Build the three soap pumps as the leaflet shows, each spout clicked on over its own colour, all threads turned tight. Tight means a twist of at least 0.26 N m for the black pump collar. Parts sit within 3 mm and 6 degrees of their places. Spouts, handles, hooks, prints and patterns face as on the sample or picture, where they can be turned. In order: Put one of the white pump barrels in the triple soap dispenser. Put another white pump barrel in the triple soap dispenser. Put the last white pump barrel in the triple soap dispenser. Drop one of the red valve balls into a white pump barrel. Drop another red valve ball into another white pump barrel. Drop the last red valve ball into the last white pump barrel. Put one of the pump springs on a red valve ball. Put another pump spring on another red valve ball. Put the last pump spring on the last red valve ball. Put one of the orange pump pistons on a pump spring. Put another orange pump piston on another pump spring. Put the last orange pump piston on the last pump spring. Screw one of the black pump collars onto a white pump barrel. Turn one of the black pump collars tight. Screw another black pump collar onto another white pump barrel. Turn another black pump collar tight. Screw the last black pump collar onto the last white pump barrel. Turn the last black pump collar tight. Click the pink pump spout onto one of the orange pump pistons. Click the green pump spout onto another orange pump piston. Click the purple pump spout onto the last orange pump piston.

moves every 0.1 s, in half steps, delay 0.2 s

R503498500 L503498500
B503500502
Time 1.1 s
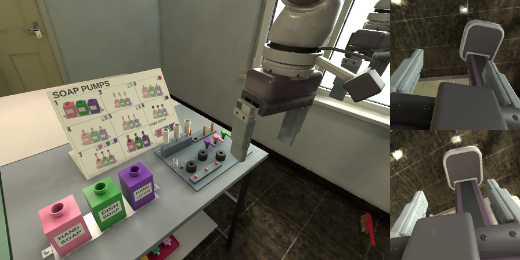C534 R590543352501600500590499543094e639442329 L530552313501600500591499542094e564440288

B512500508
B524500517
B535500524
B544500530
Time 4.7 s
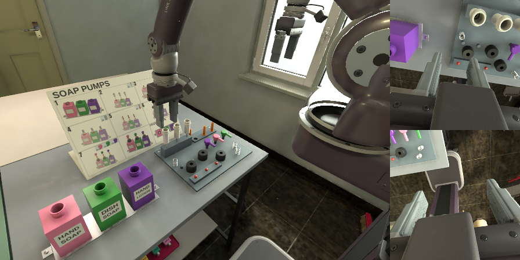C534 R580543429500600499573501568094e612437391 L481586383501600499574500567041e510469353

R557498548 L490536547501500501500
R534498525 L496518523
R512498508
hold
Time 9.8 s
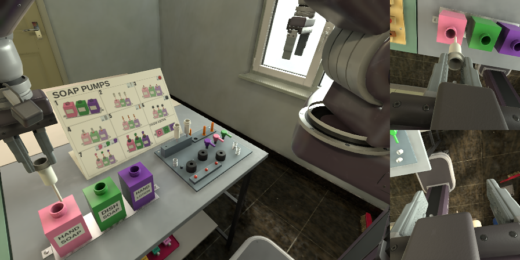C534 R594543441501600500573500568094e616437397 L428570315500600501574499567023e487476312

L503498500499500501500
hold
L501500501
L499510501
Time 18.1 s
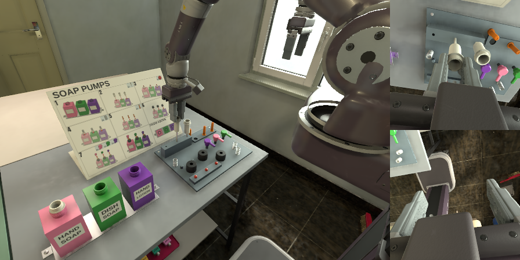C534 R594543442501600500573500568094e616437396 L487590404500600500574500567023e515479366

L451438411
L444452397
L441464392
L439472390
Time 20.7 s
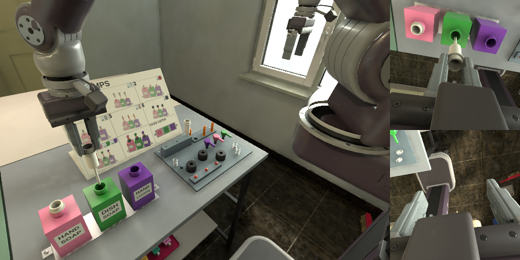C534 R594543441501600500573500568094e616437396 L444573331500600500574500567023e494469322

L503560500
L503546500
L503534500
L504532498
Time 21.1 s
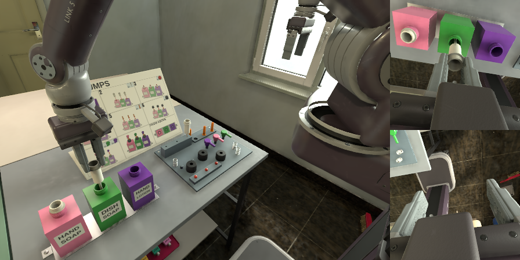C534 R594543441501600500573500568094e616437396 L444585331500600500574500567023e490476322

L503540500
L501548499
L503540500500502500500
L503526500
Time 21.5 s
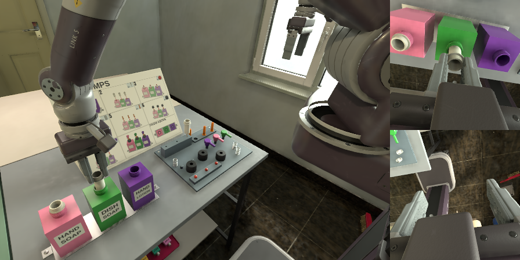C534 R594543441501600500573500568094e616437396 L444595331500600500574500567024e487485323

L503510500
hold
hold
hold
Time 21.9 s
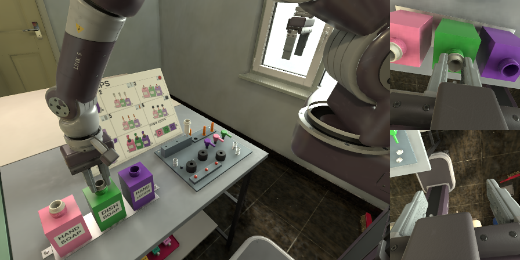C534 R594543441501600500573500568094e616437396 L444601331500600500575500566023e486487323

hold
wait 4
L501496501500500500512
hold
hold
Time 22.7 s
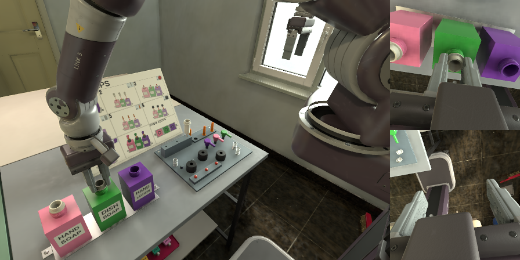C534 R594543441501600500573500568094e616437396 L444601331500600500575500566023e486487323

L503498500
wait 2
L507482507
Re499502501 L515468519500500500506e508466512
L533472548
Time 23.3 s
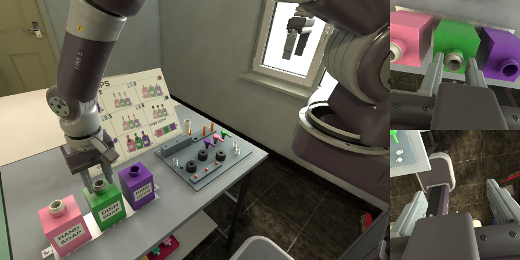C534 R594543441501600500573500568094e616437396 L444600332500600500575500566035e486487323

L548482575
L561488591
L565492598
L564494600
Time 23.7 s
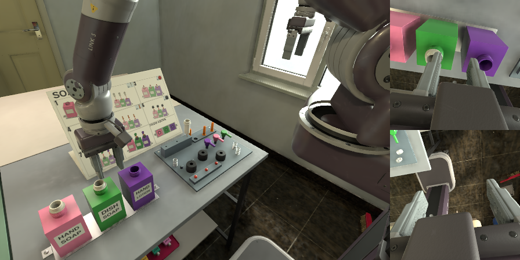C534 R594543441501600500573499568094e616437396 L452595344500600499575501566041e491480333

L567496599503498500500
L567496599
L564496600
L564498600
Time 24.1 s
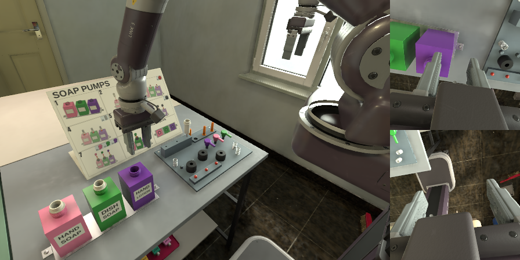C534 R594543442501600500573499568094e616437396 L466594366499600499574501567041e500477348

L566500601
L566502601
L564502600
L564502597
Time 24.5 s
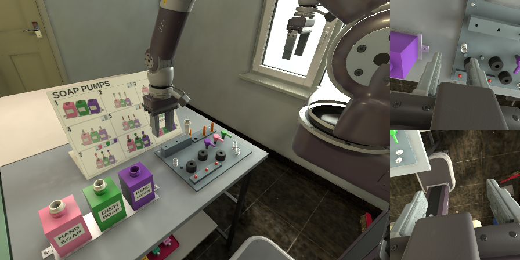C534 R594543442501600500573500568094e616437396 L479594385499600499574501567041e507478358

L561502594
L551506575
L536508553
L519504527
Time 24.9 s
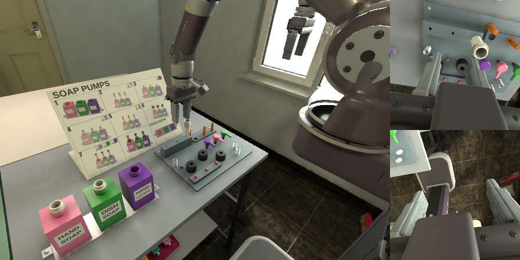C534 R594543442501600500573500568094e616437396 L494595408499600499574501567041e519484372

hold
hold
hold
hold
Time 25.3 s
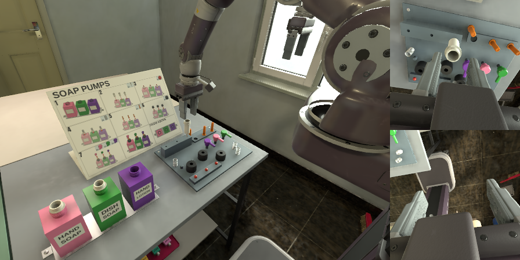C534 R594543442501600500573500568094e616437396 L497596414500600500574501567041e520486374

hold
L500500497
L498500496
hold
hold
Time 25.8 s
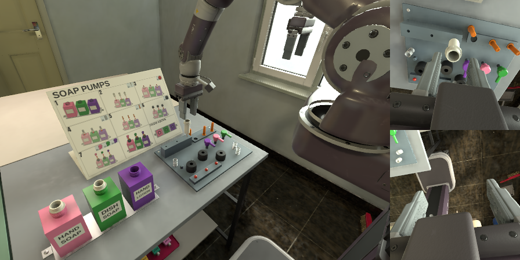C534 R594543442501600500573500568094e616437396 L497596413500600500574500567041e520486373

hold
L500514497
L500528497
L500528497
L500522497
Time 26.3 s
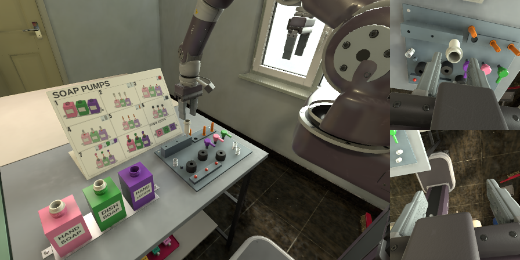C534 R594543442501600500573500568094e616437396 L497598413500600500574500567041e519488374

hold
L503502497
hold
hold
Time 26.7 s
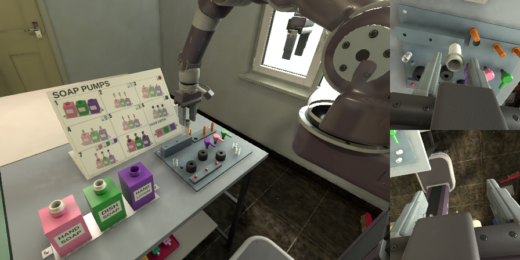C534 R594543442501600500573500568094e616437396 L497602413500600500574500567041e519491375

L500498497500500500480
hold
hold
L501498499
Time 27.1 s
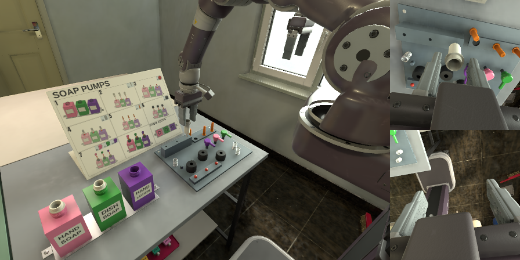C534 R594543442501600500573500568094e616437396 L497602413500600500574500567025e519491375

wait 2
L501472499
L500446497
L500438497
L498440490
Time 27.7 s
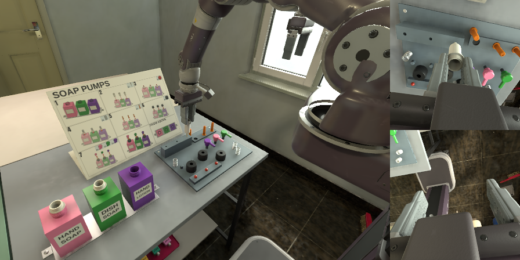C534 R594543442501600500573500568094e616437396 L497598413500600500574500567023e520486373

L485446468
L472454444
L460458422
L450458405
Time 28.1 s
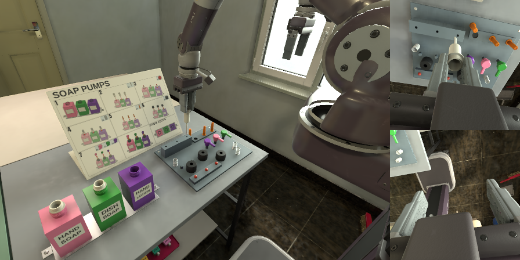C534 R594543442501600500573500568094e616437396 L495587410500600500574500567023e520478370

L448462398
L450466397
L450468397
L450470397
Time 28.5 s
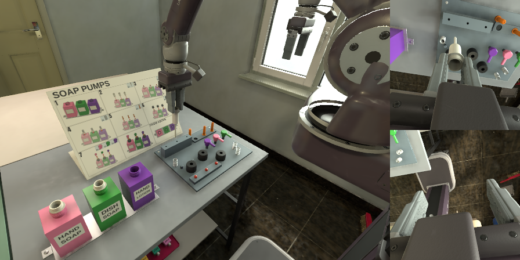C534 R594543442501600500573500568094e616437396 L484578389500600501574500567023e514465354

L447474397
L447476397
L450482397
L451488401
